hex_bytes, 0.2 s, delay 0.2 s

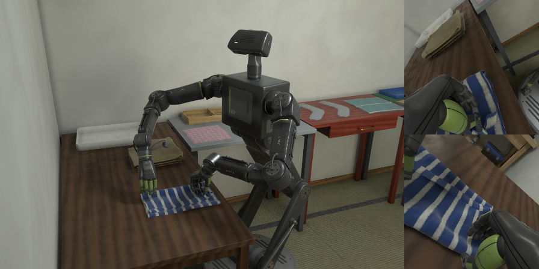R -237 856 1497, -5 99 14, 29 15 -94, 32, tips 15 24 124, 21 71 125, 4 72 125, -13 71 122, -28 73 109. L -5 882 1513, 1 100 1, 52 0 -85, 9, tips 15 -35 124, 21 -59 125, 3 -59 125, -13 -59 121, -28 -61 109. Base. Camera 899, 0 37 93, 100 1 0

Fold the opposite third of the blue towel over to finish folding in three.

8279087E279C8087B1D6180D89B7E37FF7AE7F08007E37F68007E78007FF7E6800800800800800800800E6C80080080080C80780E800800800800800800800800800800800800
